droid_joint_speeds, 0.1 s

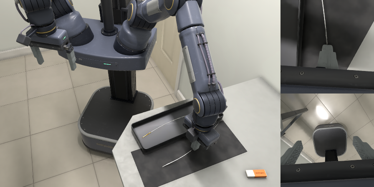R joints -29 35 10 83 -22 77 45, 446 5 241, 0 0 -100, 0 -100 0, 110. L joints 25 46 -14 69 -8 55 -72, 505 503 27, 0 0 -100, 67 74 0, 0. Torso joints 492. Camera 957 432 731, -66 -18 -73, -26 97 0

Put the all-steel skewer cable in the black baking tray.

[0.00, 0.00, 0.00, 0.00, 0.00, 0.00, 0.00, 0.00, -0.15, -0.41, -0.02, 0.09, -0.05, 0.34, 0.04, 1.00, 0.000]
